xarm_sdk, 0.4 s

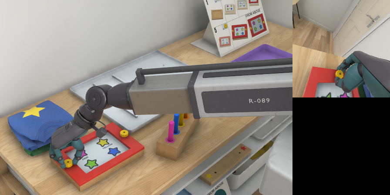R 612 390 52, -2 -1 -100, 51 86 -2, 19, tips 15 29 122, 24 62 123, 6 64 123, -8 28 68, -17 30 59. Base. Camera -114 811 842, 58 -59 -56, -70 -72 3
arm.set_servo_cartesian([612.0, 389.7, 51.9, -179.1, -0.5, 149.5])
arm.set_gripper_position(175)
arm.move_thumb(14.7, 29.2, 121.5)
arm.move_index(24.0, 62.2, 122.8)
arm.move_middle(6.1, 64.5, 122.6)
arm.move_ring(-7.9, 28.3, 67.8)
arm.move_little(-16.8, 29.7, 59.0)
base.move(0.0, 0.0, 0.0)

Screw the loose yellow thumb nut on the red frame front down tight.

arm.set_servo_cartesian([614.0, 387.9, 52.7, -179.1, 0.2, 106.1])
arm.set_gripper_position(40)
arm.move_thumb(16.1, 43.3, 117.2)
arm.move_index(22.3, 54.0, 120.9)
arm.move_middle(5.9, 58.0, 120.3)
arm.move_ring(-7.8, 28.5, 63.0)
arm.move_little(-15.7, 30.7, 57.5)
